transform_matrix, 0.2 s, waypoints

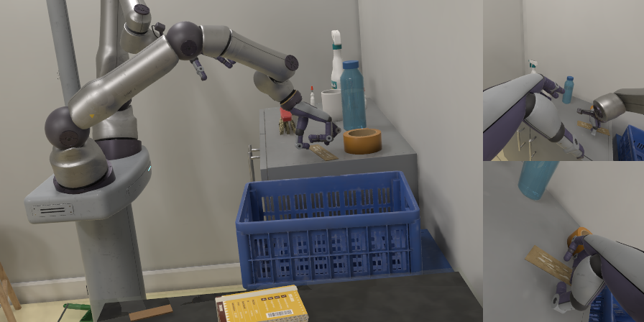R 643 23 188, 1 -9 -100, 97 23 -2, 21, tips 17 22 116, 26 82 114, 6 36 99, -11 30 88. L 379 78 440, 68 -31 -67, -59 -77 -24, 106, tips 17 12 136, 28 -115 137, 5 -116 138, -18 -116 134. Camera 672 -1887 713, -12 95 -27, 99 10 -11
right matrix: -0.227 0.974 0.006 0.643 0.970 0.227 -0.091 0.023 -0.090 -0.015 -0.996 0.188; gripper: 0.021; thumb: 0.017 0.022 0.116; index: 0.026 0.082 0.114; middle: 0.006 0.036 0.099; ring: -0.011 0.030 0.088
left matrix: 0.435 -0.594 0.677 0.379 -0.562 -0.767 -0.311 0.078 0.704 -0.245 -0.667 0.440; gripper: 0.106; thumb: 0.017 0.012 0.136; index: 0.028 -0.115 0.137; middle: 0.005 -0.116 0.138; ring: -0.018 -0.116 0.134

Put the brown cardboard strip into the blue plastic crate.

right matrix: -0.227 0.974 0.009 0.648 0.970 0.226 -0.090 0.024 -0.090 -0.012 -0.996 0.176; gripper: 0.020; index: 0.027 0.081 0.114; middle: 0.005 0.036 0.099
left matrix: 0.435 -0.594 0.677 0.380 -0.562 -0.767 -0.311 0.078 0.704 -0.245 -0.667 0.440
